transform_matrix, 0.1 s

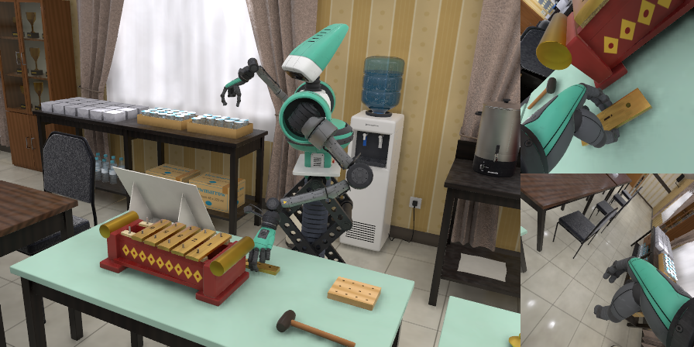R 449 -346 464, 1 1 -100, 98 -19 1, 54, tips 15 12 125, 24 81 125, 7 81 126, -10 40 66, -21 39 59. L 142 436 15, -1 -1 -100, -23 -97 1, 43, tips 15 -18 124, 24 -76 126, 6 -75 125, -10 -40 66, -21 -39 59. Base. Camera -136 1982 867, 17 -94 -30, -98 -19 4
right matrix: 0.192 0.981 0.008 0.449 0.981 -0.192 0.006 -0.346 0.008 0.007 -1.000 0.464; gripper: 0.054; thumb: 0.015 0.012 0.125; index: 0.024 0.081 0.125; middle: 0.007 0.081 0.126; ring: -0.010 0.040 0.066; little: -0.021 0.039 0.059
left matrix: 0.973 -0.231 -0.008 0.142 -0.231 -0.973 -0.006 0.436 -0.007 0.007 -1.000 0.015; gripper: 0.043; thumb: 0.015 -0.018 0.124; index: 0.024 -0.076 0.126; middle: 0.006 -0.075 0.125; ring: -0.010 -0.040 0.066; little: -0.021 -0.039 0.059
base: 0.000 0.000 0.000

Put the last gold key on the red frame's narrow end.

right matrix: 0.192 0.981 0.008 0.449 0.981 -0.192 0.006 -0.346 0.007 0.007 -1.000 0.464; gripper: 0.053; thumb: 0.015 0.013 0.125; index: 0.023 0.081 0.125; middle: 0.007 0.082 0.126; ring: -0.010 0.040 0.065; little: -0.021 0.040 0.059
left matrix: 0.973 -0.230 -0.009 0.142 -0.230 -0.973 -0.007 0.435 -0.007 0.009 -1.000 0.015; gripper: 0.026; thumb: 0.016 -0.022 0.123; index: 0.024 -0.069 0.125; middle: 0.006 -0.072 0.124; ring: -0.010 -0.040 0.065
